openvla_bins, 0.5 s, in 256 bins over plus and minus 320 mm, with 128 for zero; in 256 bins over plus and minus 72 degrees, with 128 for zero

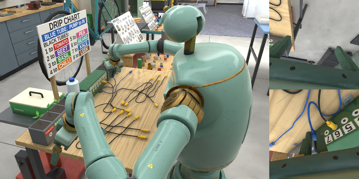R -149 -91 1411, -22 63 74, -82 30 -49, 12. L -232 197 731, -39 73 57, -31 48 -82, 110. Base. Camera 692, -2 -87 -49

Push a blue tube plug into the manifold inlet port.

110 153 84 127 91 108 0 128 128 128 128 128 128 255 128 128 128
